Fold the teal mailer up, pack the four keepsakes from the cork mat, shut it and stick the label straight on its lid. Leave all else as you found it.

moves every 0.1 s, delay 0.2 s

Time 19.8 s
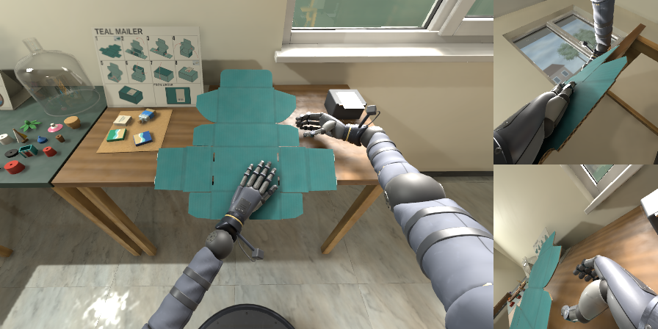C549 R551616397402514484484500599064t515508624i521586626m504586625r488587622l473589609e583589308 L511647350526558577456578456029t554396574i527357597m504347603r483355597l460378585e444636236 E500549

Lm501502499r499500500l501501501
Lt501500500i500501501m501500500l501501501
R497500502 Lt502501500i500501502m500502503r499501501
R489501504 L499503501t501500500l500501502
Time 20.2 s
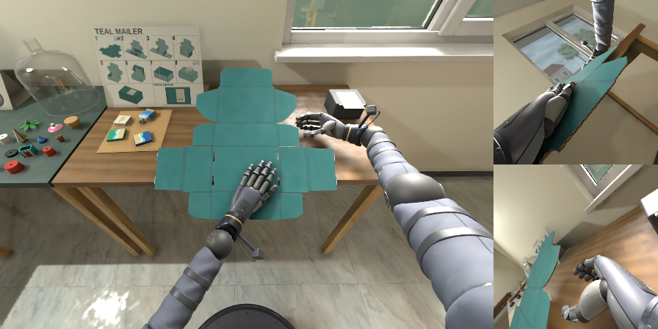C549 R551616397402514484484500599064t515508624i521586626m504586625r488587622l473589609e583589308 L511647350526558577456578456028t554396574i527357596m505347600r482355597l460377585e444636236 E500549

R480501506 Lt502501500m499501502
R471502508 Li500500501m499500500
R465502507 L499503502i500500499m500500501r500501501l501500500
R463500505 Lm500501502
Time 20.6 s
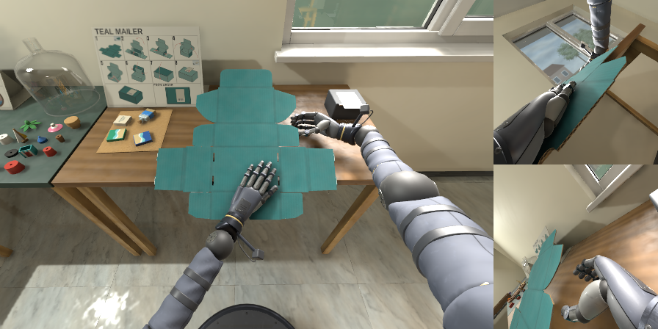C549 R543617399402514484484500599064t515508624i521586626m504586625r488587622l473589609e579589310 L511647350526558577456578456029t555396574i527356597m504347602r482355597l460378586e444636236 E500549

R465499503 Lt500500501m500501502
R468496501 Lm500499500r501501502
R475494500 Lt501501501r501500501
R485492499 L499502501497499501500l499500500
